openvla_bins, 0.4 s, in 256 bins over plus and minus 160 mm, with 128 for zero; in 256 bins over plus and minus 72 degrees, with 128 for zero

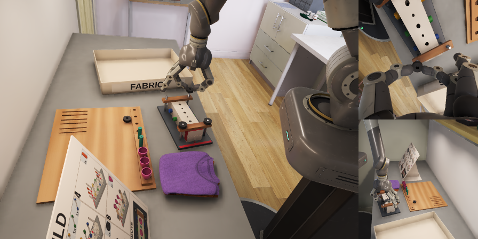R 39 -118 928, -13 77 63, -97 -22 6, 18, tips 0 -23 158, 30 95 176, 0 18 160, -30 95 176. Camera 588, 14 -77 -62

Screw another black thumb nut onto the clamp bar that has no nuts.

127 133 133 128 128 128 5 128 128 128 128 128 128 128 128 128 128 128 128
